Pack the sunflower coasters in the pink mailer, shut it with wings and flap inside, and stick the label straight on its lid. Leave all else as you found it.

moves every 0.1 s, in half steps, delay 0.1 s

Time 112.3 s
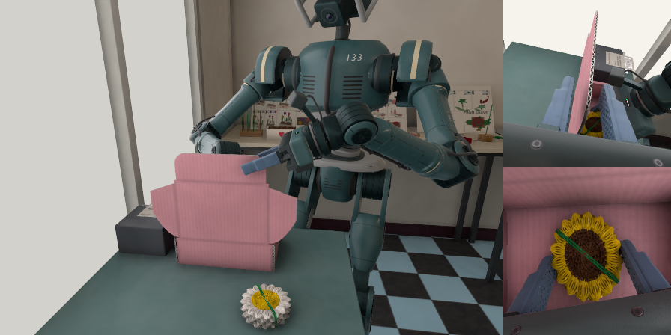C518 R486600418502588452400500496070e461556515 L496545401410541516517500598028e609552420

hold
R500502500501500499529 L500502500500500500472
R500502500
hold
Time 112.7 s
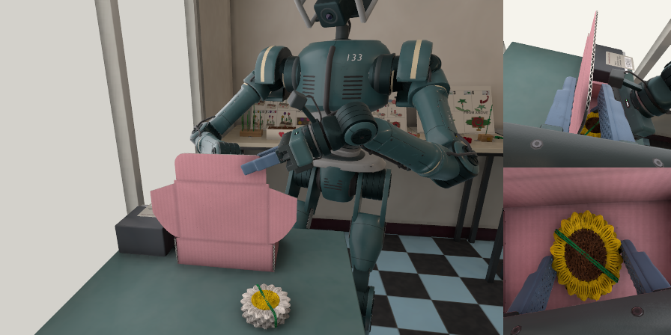C518 R486600418502588453400500496075e461556515 L496545400410541516517500598021e609552420

hold
hold
hold
hold
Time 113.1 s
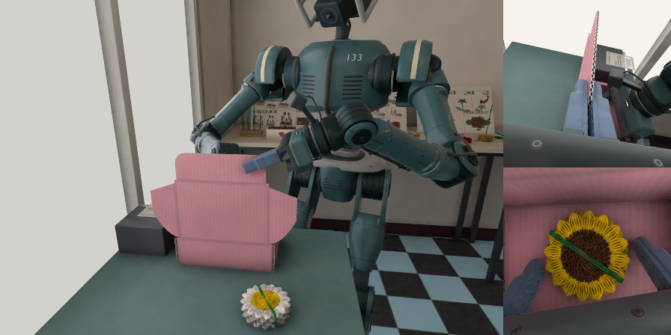C518 R486600418502588453400500496099e461556515 L496545400410541516517500598002e609552420

hold
R497484506
R494464514
R490438524
R483422531501498501460 L501500501497500500500
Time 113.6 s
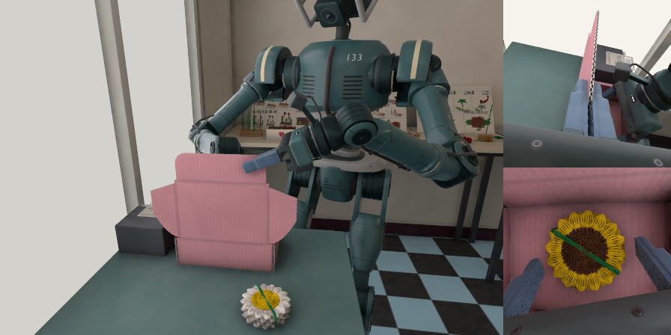C518 R485595420502588453400500496099e460555516 L496545400410541516517500598002e609552420

R469422531501490504460 L501500507490500501500
R456432526503482506460 L503500511480500503500
R442448523504476507500 L503502517472500505500
R429458519506470509500 L504504521465500507500
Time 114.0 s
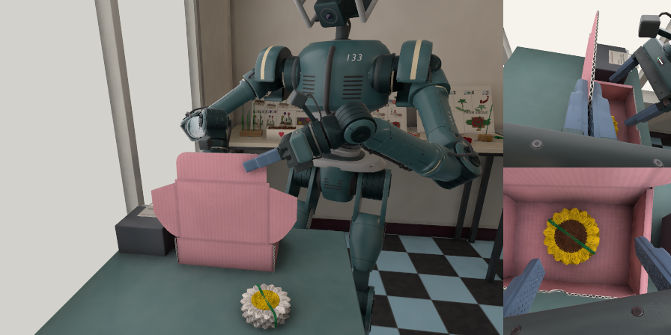C518 R477579426504589454401497487099e453547520 L496545402409540512517511598002e610552420

R425462517506466509500 L504504521462500507500
R426462516506468509460 L504506521462500507500
R435468513504470507460 L504506521462500507500
R445470509504472507460 L504508521462500507500
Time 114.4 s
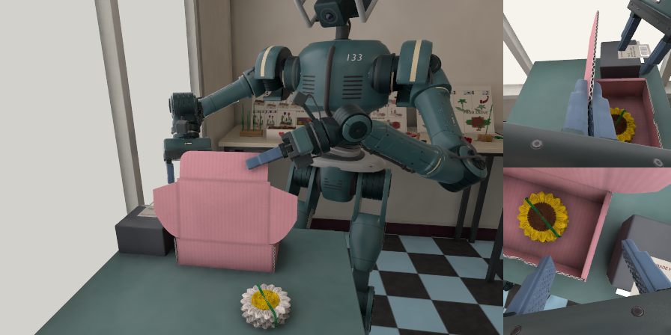C518 R461571430508591460407492463068e447538524 L497546407407538500516538591002e615555422

R458474505504478507462 L503508520462500507500
R467478501503482506500 L504508518462500507500
R480482497501484504500 L503508517460500508500
R487484493501488504500 L503510517460500508500
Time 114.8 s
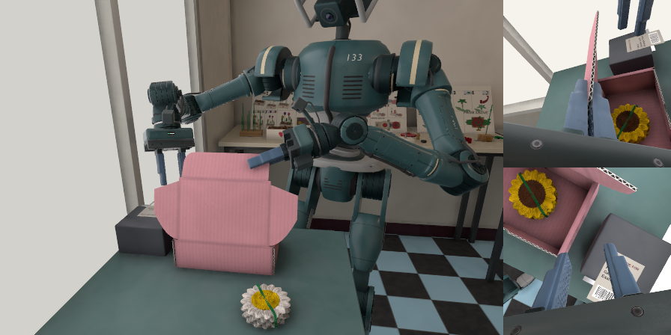C518 R452565431511592464415490449032e445533524 L498548411406532490513562577002e619559425

R493486493501490504500 L503510517462500507500
R494488491503490503500 L503510517462500507500
R494488491503490503500 L501512516462500507500
R494486491500492503500 L503512514462500507500
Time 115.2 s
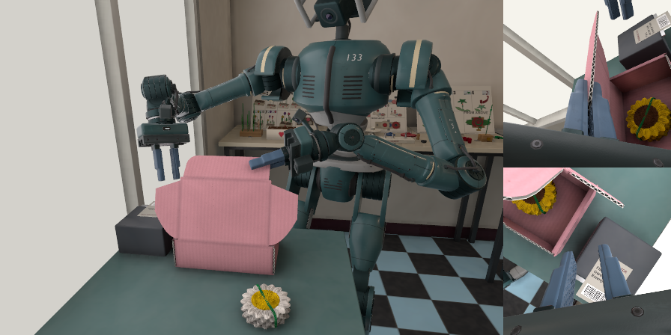C518 R451562429512593466420489441026e445531520 L499550415404523483510582556002e621563429

R494486491500492503500 L503512514462500507500e508532540
R494486491501490501500 L503512511462502507500e504538552
R494488491503490503500 L503514509462500507500e502538557
R494486491501490504500 L503516509462500507500e502534551
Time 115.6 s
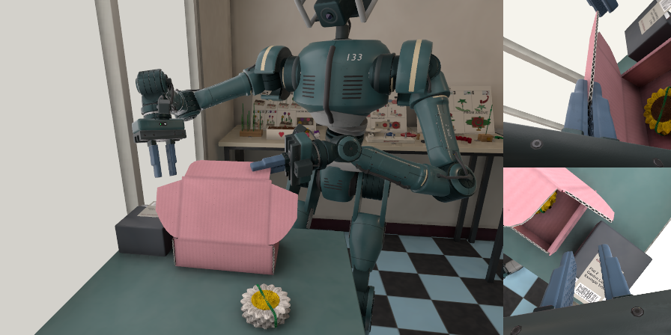C518 R449559427512594468424488436026e445530517 L499552418403513478506595531002e623569437

R494488491501490501500 L501514510462500507500e504528547
R494486491501490501500 L501514507462500507500e504522541
R493486493501490504500 L501514507462500507500e504516535
R494488494501492504500 L501512504465500507500e505512528
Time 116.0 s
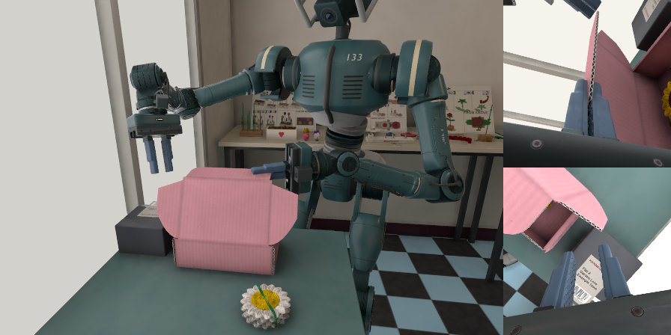C518 R448556425513594470430487430026e446527514 L500555420403501476501600503002e623575447

R494488491501492501500 L501506501483500503500
R496488490501490501500 L500498497506500500500
R496488490501490504500 L499490493523500497500e483508514
R496490493501490504500 L499486490533500496540e470512524
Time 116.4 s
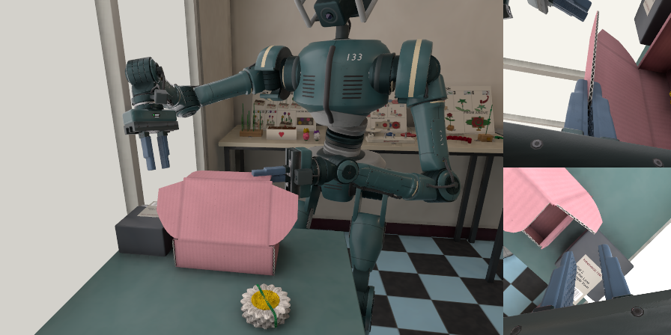C518 R447554423513595472435487425026e446525510 L500556420403499476500600497002e623577451

R496490493501490501500 L499486490537500495540
R496492493501490501500 L497486489537500495540
R499494493501490504500 L497486489537500495533
R499492493501492504500 L499486487538500493500
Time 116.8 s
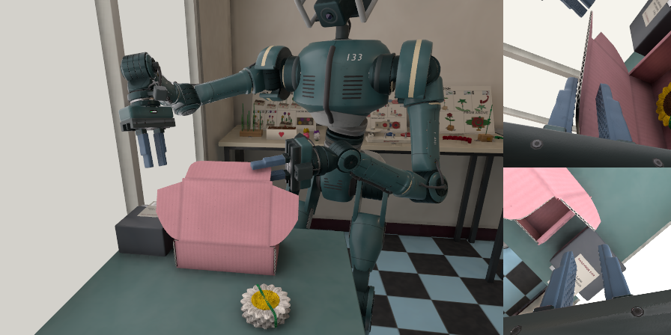C518 R446552422513596474441486420026e447523507 L499553417403510477504597524026e617579454

R497492491501492501500 L497488486537500492500
R497494491501490501500 L496488484535500493500
R500496492500490503500 L497488483537500495500
R501496493501490504500 L499488484538498493500
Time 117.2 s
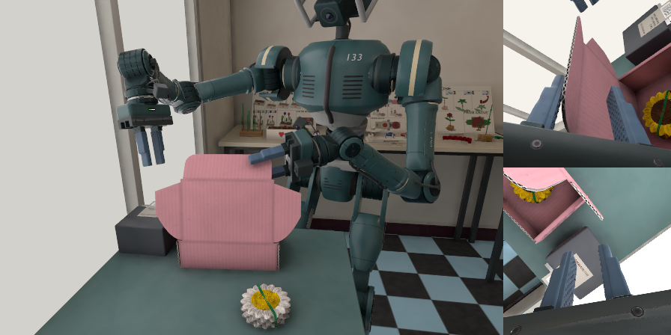C518 R446550420513596476447486416026e448521504 L499550414404521482509586550046e611577452

R501496493503490503500 L509488483534496489500
R500498492501490501500 L521488482530492488500
R500498492501492501500 L541490482523488483500
R501498493501492504500 L555490482517484478482e499494487
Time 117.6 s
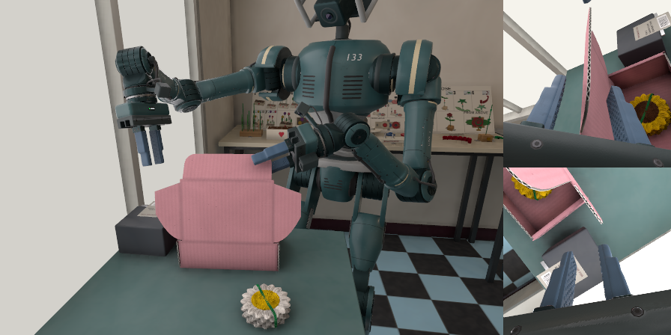C518 R446550418513597478454486412026e449520502 L502548411407533484513570570046e606575448

R503498494501490504500 L557494484514480475500
R502500493501490501500 L548496486513480470500
R503502492501490501500 L534502486513484468500
R504502493501490504500 L519506487513486468500
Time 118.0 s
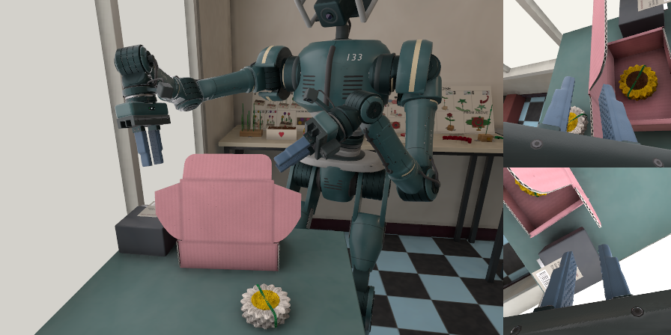C518 R446549417513597480461486409026e450519499 L513546407418553476515559579028e605573444

R504502493501490504500 L509506492513488468500e477458447
R503502492501490501500 L506506492516488468500e487446435
R503504492501492501500 L506508489516488468500e492438432
R504504493501492501500 L504508490515488466500e489434438
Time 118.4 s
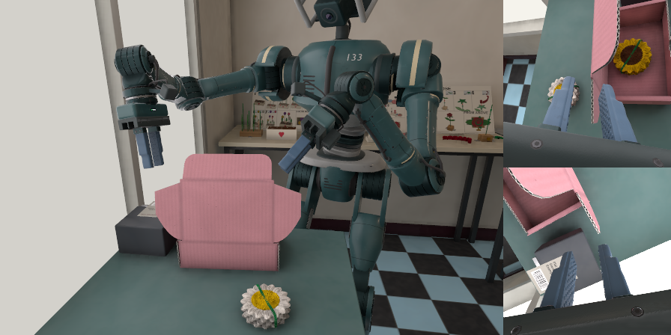C518 R447550415512598482468487406026e452518496 L516548405436573476520545587028e601564433

R503502494501490504500 L506508492515488466500e487434446
R503502494501490504500 L506506492516488468500e484432452
R503502492501490501500 L506506492516490468500e484432457
R503502492501490501500 L506504492516490468500e481430463
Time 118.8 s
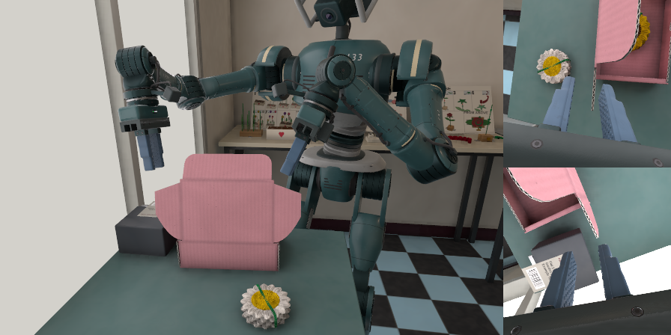C518 R448551414511598484475487404026e453517494 L517550403459589481521530593028e598550420

R504502493501490504500 L506504494513488468500e479432470
R504502493501492504500 L506502494513488470500e478436477
R503502494501494501500 L504502496512492478500e480450486
R501502496500496500500 L504502496507494485500
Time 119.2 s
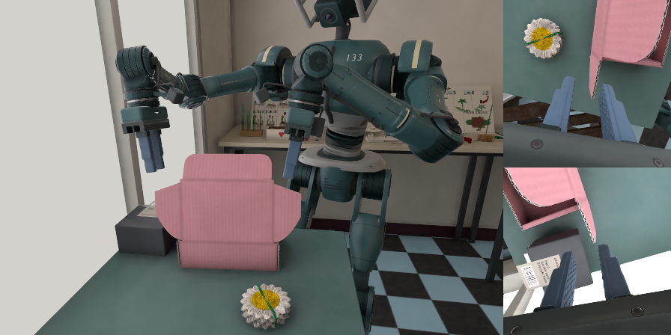C518 R448551412510598486482488402026e455516492 L518550401482598488518515597028e594535414

L501500499503498492500
hold
L500500500500500500500
hold
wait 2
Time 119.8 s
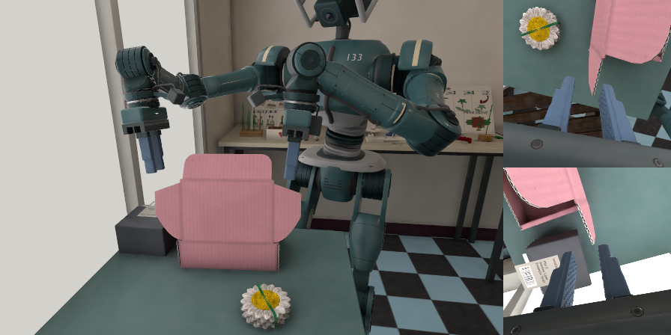C518 R449551412510598486483488402026e455516491 L519551401488599490517512598028e591531413

R503512494497494500500 L507510507496494501500e518498493
R504528487493490501500 L514524511491490503500e531498489
R507546482493490501500 L515540507490490501500e536498488
R507554482493492501500 L510552504494492500500e531496489
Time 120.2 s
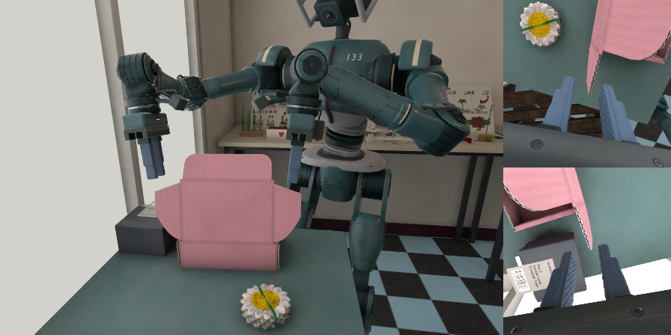C518 R449555410510598483488485402026e455517491 L520554402487598485512516598028e595531412

R506548486496494501500 L503546500497494500500e521496493
R504532493 L500530497e511498497
R503516497 L500516497e506496497
Le501498499
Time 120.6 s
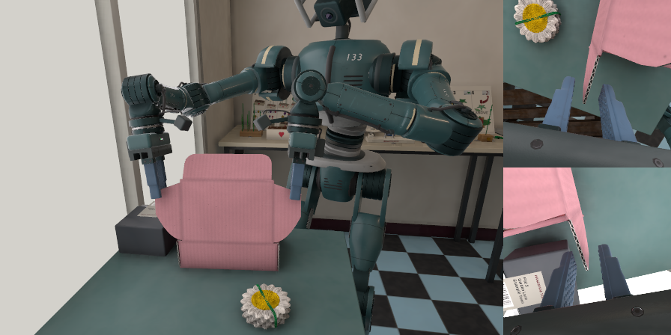C518 R451564408510598481492482402026e456522491 L521563402488598482509519598028e600530410

hold
R500498500500500500474 L500500500500502500472
L500500500
R500500500 L500500500500500500500
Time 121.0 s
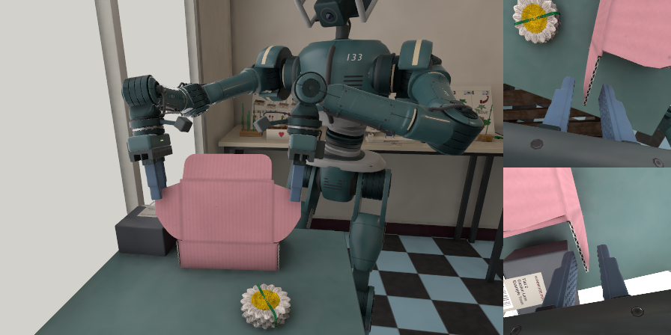C518 R451564407510598481492482402019e457522491 L521563402488598483510519598024e600530410

hold
hold
hold
R500500500499502499500
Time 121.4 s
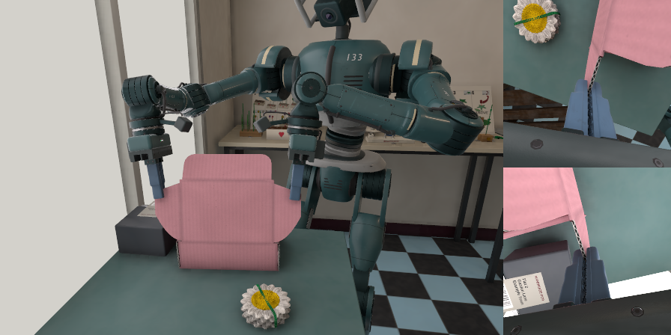C518 R451564407510598482492482402002e457522491 L521563402488598483509519598002e600530410

R500500503499508499500 L500500503499494501500
R500500506500514497500 L499500504500486503500
R501502507500522494500 L500502508501476504500
R503504511499532493500 L498504513501468507500
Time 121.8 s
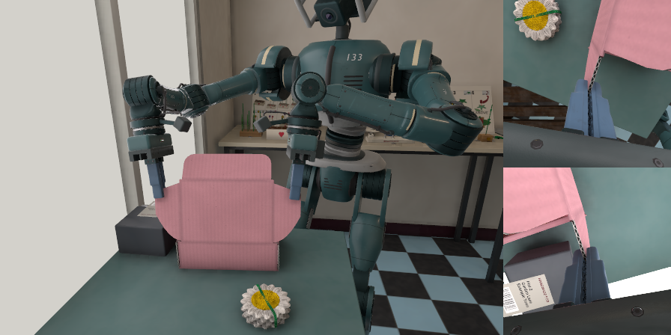C518 R451564408510597480484482403002e456523492 L521563403488598482502519598002e600530410

R504504513499536493500 L497504514500464508500
R504504513499538493500 L496504513500462508500e497498500
R507504513497538491500 L496504513500462508500e496492499
R507504513497538491500 L496504513500462508500e493500501
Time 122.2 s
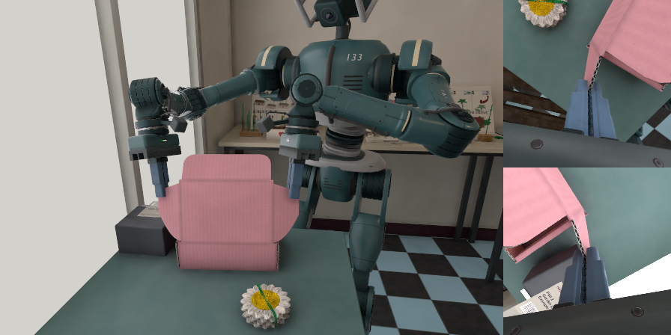C518 R452565411509597476458482411002e453526497 L521564406488597478474518595002e599532411

R508504511499536493500 L494504514500462508500e492494500
R508502511500536492500 L493504513500464508500e493490499
R508502511500538492500 L493504513500464508500e489490500
R510504510497538491500 L490504513500462508500e489488500
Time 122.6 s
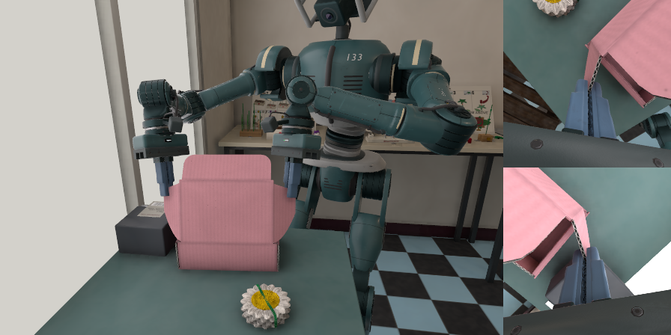C518 R453566414508596472434484427002e451529502 L520565408489596474448517584002e598530411

R510504510497538491500 L490504513500462508500e486494503
R511502509499538490500 L491504511500464508500e483502505
R510502507499536490500 L490502510500464508500e487492501
R510502507497536491500 L490502510500462508500e484488501
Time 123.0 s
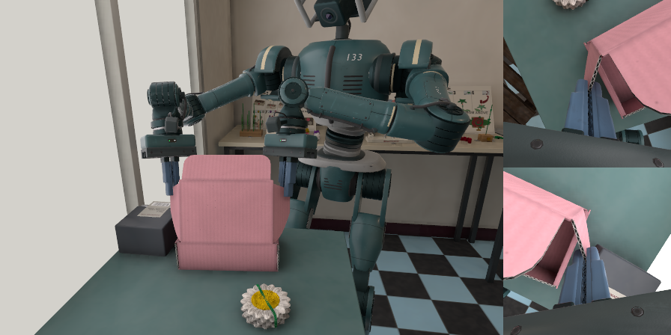C518 R456567416505595468415487448002e450531506 L518565411491595471426514566002e594529411

R510502507497538491500 L489504508500462508500e486492503
R511504506497538491500 L489504508498462510500e484486501
R511502506497538491500 L489502508498462510500e486490503
R511502506497538491500 L489502506500462511500e484500507
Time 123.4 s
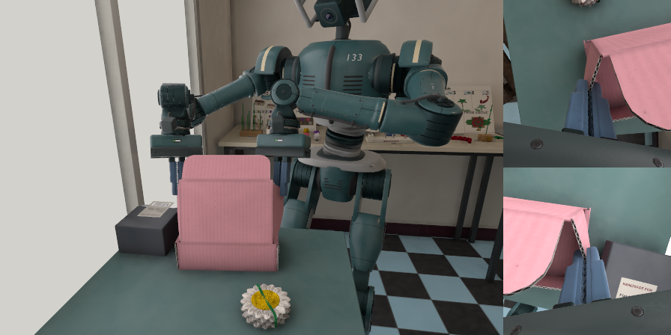C518 R459567417501594465404492473002e450534508 L515566413494594467410509542002e590526412

R511502506499538490500e507518504 L489502506498462510500e483490505
R510504504496536490500 L490504507497464511500e482488504
R508508509489532491500 L491508511491468511500e486498505
R505514514480528494500 L493512515483474511500e482494507
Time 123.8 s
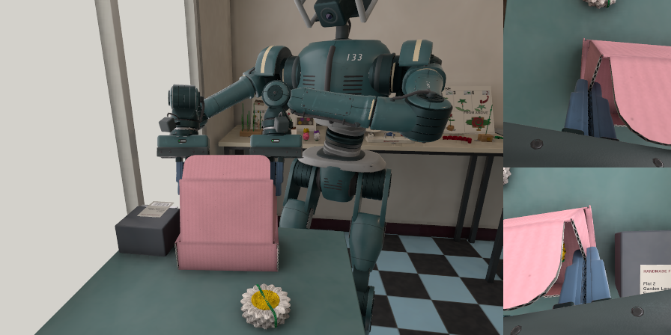C518 R462568418498593462400498500002e451538509 L512566415496593464401502517002e586524413

R501520518472520497500 L495518521473482510500e480482505
R498524521466510500500 L500524523467490507500e472472508
R495526524463506502500 L503526523465496507500e470466510
R494526520465504504500 L504526521466498505500e464468515
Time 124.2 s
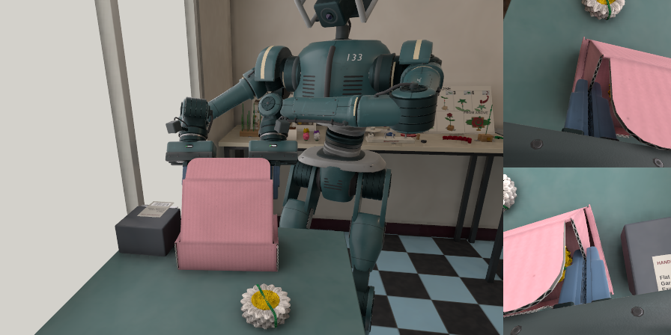C518 R463572422496582442401502510002e450544523 L511571419496583444400499506002e581520415

R493522515473502504500 L505522517473500504500e464476518
R493516510483502503512 L504516513482500504500e479490512
R493508504493504501500 Le491498506
L503504503497500503500
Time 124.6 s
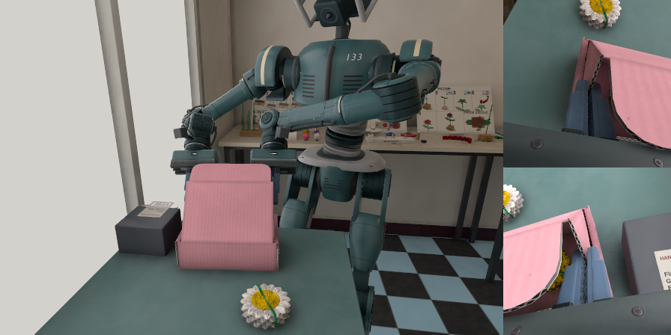C518 R463576425494569428401502510008e451547537 L512575422494571430400498506002e574515418

hold
R501498501 L500502500500500500500
R501488513
R494478525499498501500
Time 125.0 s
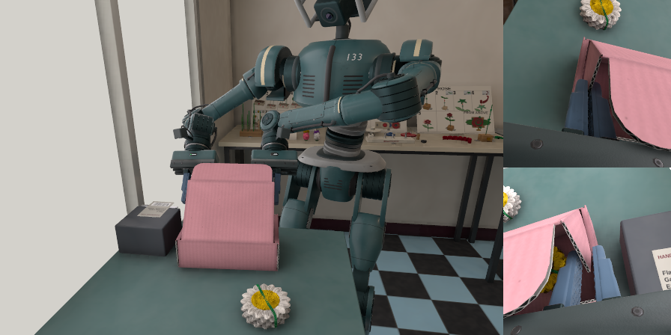C518 R463575426494570428401502511014e451547538 L512575422494571429400498506002e574515418

R481468535499490504500
R471464539499480507500
R457462536496472510500
R449464528494468514500
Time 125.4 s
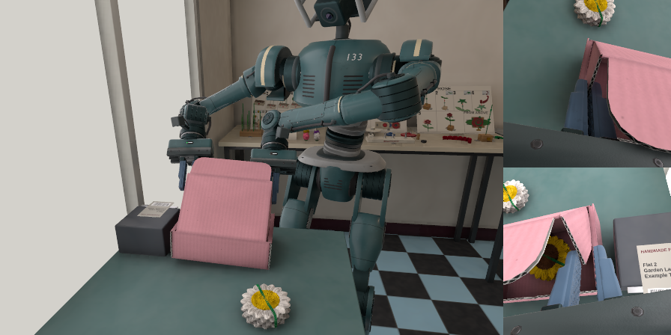C518 R460569433500568427400500499017e447540545 L510575423490571430401496510003e574515418

R452460516494468517500
R457454508493470518500 L523506486
R463450502494472520500
R499456496496466516526
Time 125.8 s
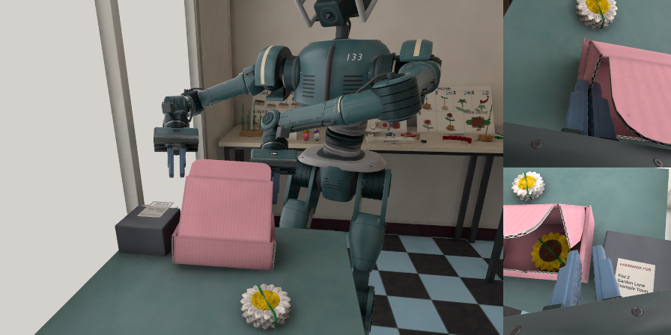C518 R454561435513566426404490474014e445532551 L511574422493571430400497507002e574515418

R511462489494464514500
R517466486494464514500
R526474486494464514500
R536482485494464511500
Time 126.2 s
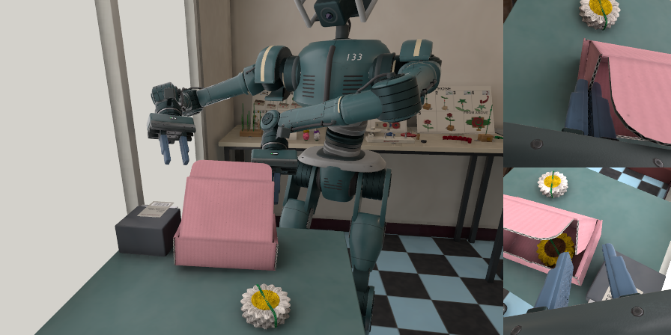C518 R456553433526565429416479450038e444531547 L512574422494571429400497506002e574515418

R541488482494466511500
R544490482496466513500
R547492482496464513500
R547494482496464513500
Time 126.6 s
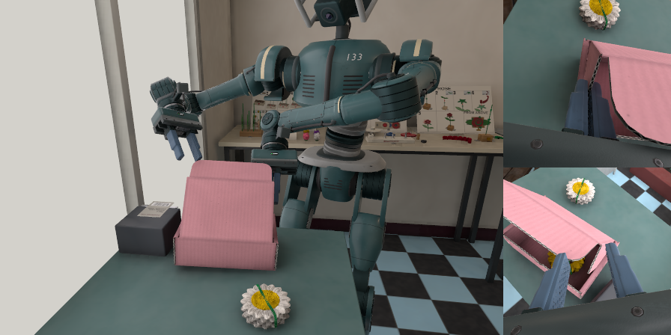C518 R465550430538565435434470431040e444533539 L512574422494570429400497506002e574515418

R548494484494464511500
R551496481494464511500
R551498481494464511500
R544498485494466511500
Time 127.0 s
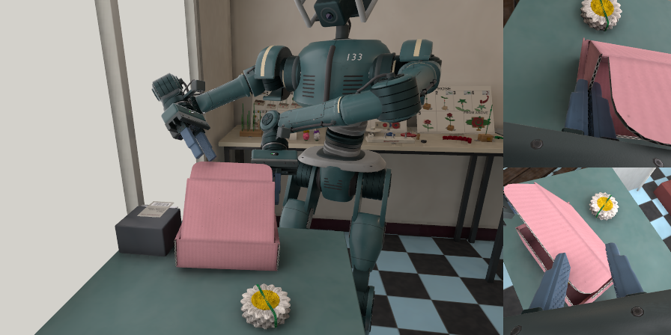C518 R476549426549567444459461418040e445535529 L512575422494570429400498506002e573515418

R538504491494466511500
R533512493496468513500
R524512496496474510500
R516510496497482506500
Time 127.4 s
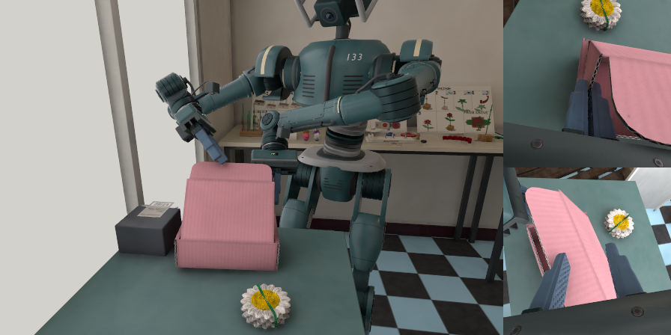C518 R484550424556570455484456412040e447536520 L512575422494570429400498506002e573515418

R507506499
R503502500
hold
R500500500500500500500
R499500499
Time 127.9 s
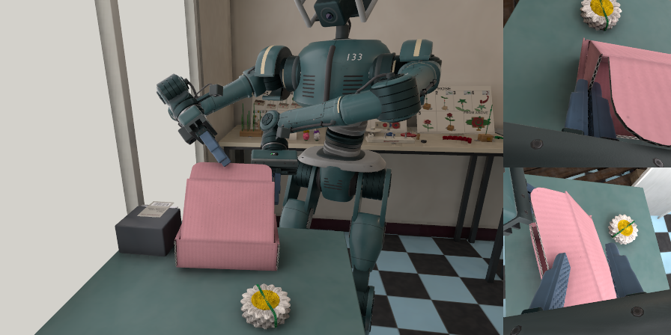C518 R485551424557570457489455412040e448536518 L512575422494570429400498506002e573515418

R499502493500496500500
R497506486500492500500
R496512482500488500500
R495516483500488500500
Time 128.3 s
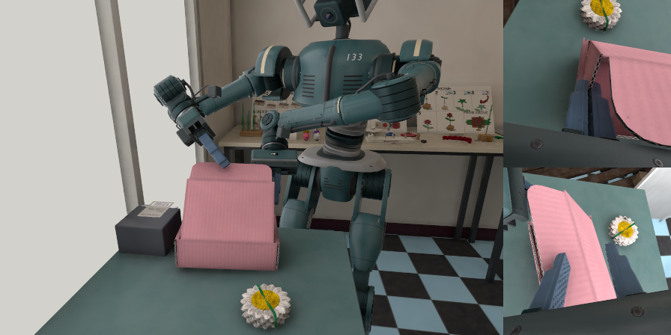C518 R485552422559570460493455411040e448536516 L512575422494570429400498506002e573515418

R497518491
R500516500 L499502501501500501512
R500512503
hold
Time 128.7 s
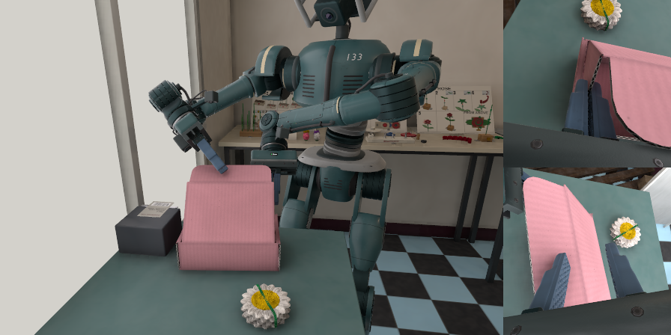C518 R484554421561570462497455411040e450537513 L512575422495570429400499506002e573515419

hold
hold
hold
R501504499
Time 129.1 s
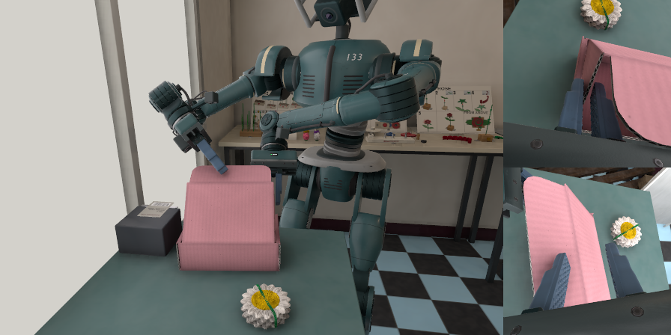C518 R484555421560570462497455411040e450537513 L512575422495570429400498506014e573515419

hold
L500498500
L503488511e497480500
L510474521501500501500e494460500
L531466529507502502500e507440490
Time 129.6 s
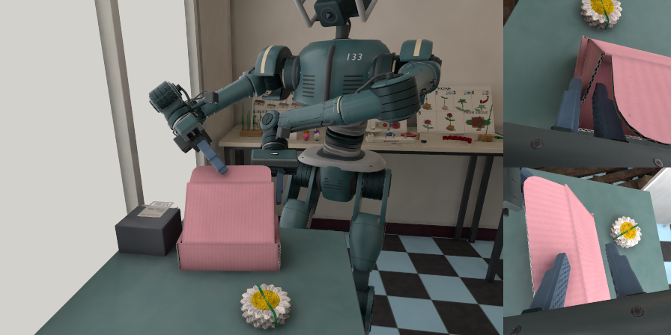C518 R484555420560570462497455411040e450537513 L512574423494571429400498506014e573514419

Re500506500 L552466522513500502500e533444476
L554474487521500504500e564464463
L540488450525500506500e591482453
L522498422530500507500e597494459
